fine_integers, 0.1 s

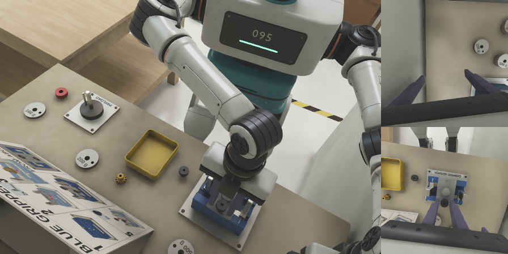R 519 42 97, 0 0 -100, 19 98 0, 33. L 626 241 99, 0 0 -100, 0 -100 0, 128. Camera 811 6 702, -60 -13 -79, -34 93 10
51923,4230,9737,3037,31255,-1,3331,62561,24112,9879,31415,1,-17,12800

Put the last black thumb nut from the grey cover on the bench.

51938,4218,9739,3013,31261,4,31,62565,24116,9887,31415,3,-18,12800
